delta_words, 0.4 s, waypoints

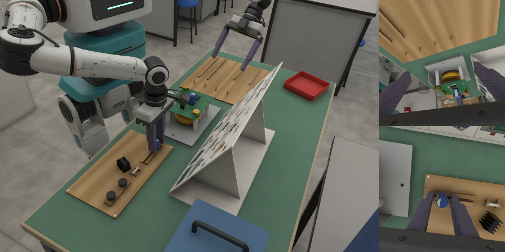R -69 658 677, 0 100 0, -46 0 -89, 35. L 181 558 1048, -42 77 -48, 75 0 -66, 128. Base. Camera 686, 3 65 76, 100 -5 0

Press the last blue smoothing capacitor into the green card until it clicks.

R up 4 tipaway 0 close 34 L right 0 B500500500
